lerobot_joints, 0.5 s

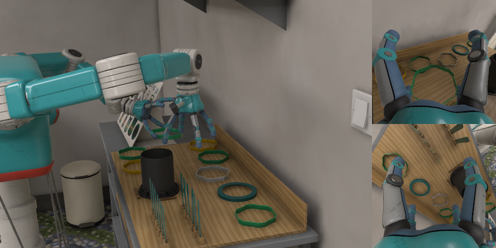R joints 94 66 -84 93 -76 86 136, 495 -288 1057, 0 0 -100, 0 100 0, 126, tips 0 -73 123, 72 0 123, 0 72 123, -72 0 123. L joints 70 61 -92 113 -35 -30 -101, 551 122 1002, 74 -64 -21, -31 -60 74, 126, tips 0 79 119, 79 0 118, 0 -86 115, -85 0 115. Torso joints 471. Base. Camera 60 -1533 1492, 31 91 -29, 94 -34 -4
{"right_j1.pos": 93.8, "right_j2.pos": 65.5, "right_j3.pos": -84.0, "right_j4.pos": 93.3, "right_j5.pos": -75.5, "right_j6.pos": 85.7, "right_j7.pos": 135.9, "right_grip.pos": 100, "right_thumb_x.pos": 0.0, "right_thumb_y.pos": -72.6, "right_thumb_z.pos": 123.2, "right_index_x.pos": 72.4, "right_index_y.pos": 0.0, "right_index_z.pos": 123.3, "right_middle_x.pos": 0.0, "right_middle_y.pos": 72.4, "right_middle_z.pos": 123.3, "right_ring_x.pos": -72.4, "right_ring_y.pos": 0.0, "right_ring_z.pos": 123.3, "left_j1.pos": 70.3, "left_j2.pos": 60.8, "left_j3.pos": -91.7, "left_j4.pos": 112.5, "left_j5.pos": -34.6, "left_j6.pos": -29.9, "left_j7.pos": -101.0, "left_grip.pos": 100, "left_thumb_x.pos": 0.0, "left_thumb_y.pos": 78.8, "left_thumb_z.pos": 119.0, "left_index_x.pos": 79.1, "left_index_y.pos": 0.0, "left_index_z.pos": 118.5, "left_middle_x.pos": 0.0, "left_middle_y.pos": -85.6, "left_middle_z.pos": 115.0, "left_ring_x.pos": -85.1, "left_ring_y.pos": 0.0, "left_ring_z.pos": 115.0, "t1.pos": 471.0, "forward.pos": 0.0, "left.pos": 0.0, "turn_left.pos": 0.0}

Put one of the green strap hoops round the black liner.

{"right_j1.pos": 93.8, "right_j2.pos": 65.5, "right_j3.pos": -84.0, "right_j4.pos": 93.3, "right_j5.pos": -75.5, "right_j6.pos": 85.7, "right_j7.pos": 135.9, "right_grip.pos": 100, "right_thumb_x.pos": 0.0, "right_thumb_y.pos": -72.5, "right_thumb_z.pos": 123.2, "right_index_x.pos": 72.3, "right_index_y.pos": 0.0, "right_index_z.pos": 123.3, "right_middle_x.pos": 0.0, "right_middle_y.pos": 72.3, "right_middle_z.pos": 123.3, "right_ring_x.pos": -72.3, "right_ring_y.pos": 0.0, "right_ring_z.pos": 123.3, "left_j1.pos": 87.6, "left_j2.pos": 49.3, "left_j3.pos": -97.8, "left_j4.pos": 120.9, "left_j5.pos": -11.6, "left_j6.pos": -47.4, "left_j7.pos": -113.9, "left_grip.pos": 100, "left_thumb_x.pos": 0.0, "left_thumb_y.pos": 78.8, "left_thumb_z.pos": 119.0, "left_index_x.pos": 79.2, "left_index_y.pos": 0.0, "left_index_z.pos": 118.4, "left_middle_x.pos": 0.0, "left_middle_y.pos": -79.7, "left_middle_z.pos": 117.7, "left_ring_x.pos": -79.4, "left_ring_y.pos": 0.0, "left_ring_z.pos": 117.9, "t1.pos": 471.0, "forward.pos": 0.0, "left.pos": 0.0, "turn_left.pos": 0.0}
